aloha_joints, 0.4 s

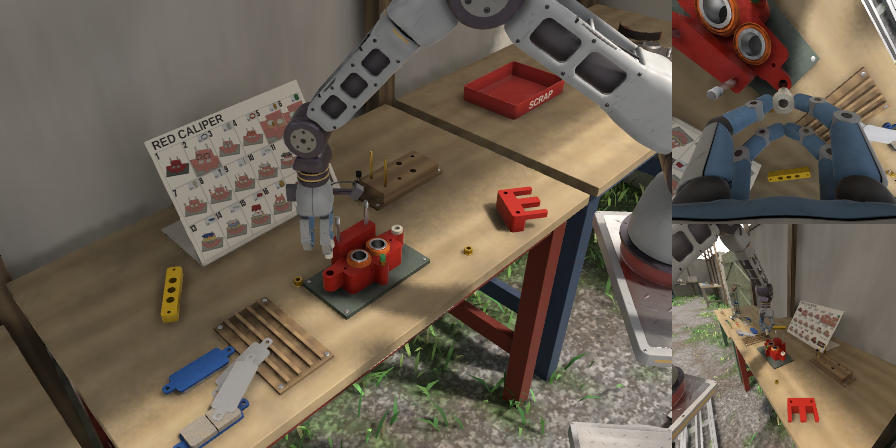R joints 7 49 90 0 41 -100, 813 -78 966, 0 0 -100, -6 100 0, 18, tips 18 -17 146, 18 17 146, -18 6 143, -18 -6 143. Torso joints 548. Base. Camera 626 873 1752, 12 -78 -61, -99 -12 -5
[0.124, 0.858, 1.573, -0.002, 0.710, -1.751, 0.14, 0.018, -0.017, 0.146, 0.018, 0.017, 0.146, -0.018, 0.006, 0.143, -0.018, -0.006, 0.143, 0.548, 0.000, 0.000, 0.000]

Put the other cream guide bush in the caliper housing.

[0.123, 0.917, 1.568, -0.004, 0.652, -1.755, 0.03, 0.018, -0.008, 0.143, 0.018, 0.003, 0.141, -0.018, 0.001, 0.141, -0.018, -0.001, 0.141, 0.548, 0.000, 0.000, 0.000]
